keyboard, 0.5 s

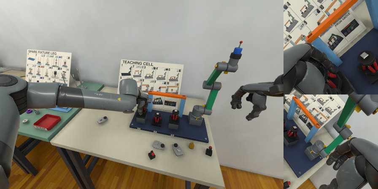R 358 297 349, 0 100 0, -10 0 99, 43, tips 17 17 123, 26 76 125, 6 76 124, -13 40 67. L 6 456 546, 3 100 3, -37 4 -93, 31, tips 16 -20 123, 25 -66 124, 6 -70 124, -14 -43 56. Base. Head 17 33. Camera 551, 0 55 84, 100 0 0

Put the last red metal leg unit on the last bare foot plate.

L> f6 x15
